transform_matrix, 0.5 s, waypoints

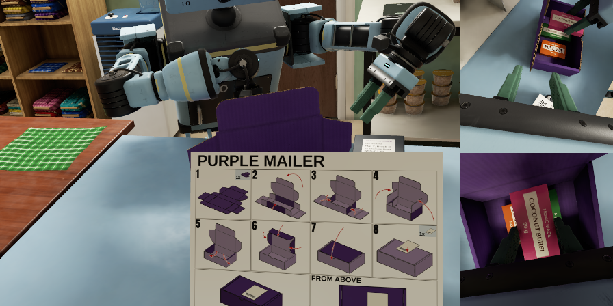R 576 -11 112, 40 -1 -91, 0 -100 1, 55. L 660 207 217, 1 -67 -74, -100 -1 0, 45. Base. Camera 1641 -196 695, -88 10 -47, 17 98 -10
right matrix: 0.915 0.002 0.404 0.576 0.007 -1.000 -0.012 -0.011 0.404 0.014 -0.914 0.112; gripper: 0.055
left matrix: 0.007 -1.000 0.009 0.660 -0.743 -0.011 -0.669 0.207 0.669 -0.002 -0.743 0.217; gripper: 0.045
base: 0.000 0.000 0.000

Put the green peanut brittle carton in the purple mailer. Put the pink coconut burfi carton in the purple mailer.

right matrix: 0.916 0.009 0.401 0.577 0.009 -1.000 0.001 0.007 0.401 0.003 -0.916 0.043; gripper: 0.065
left matrix: 0.013 -1.000 0.005 0.660 -0.749 -0.013 -0.662 0.206 0.662 0.005 -0.750 0.218
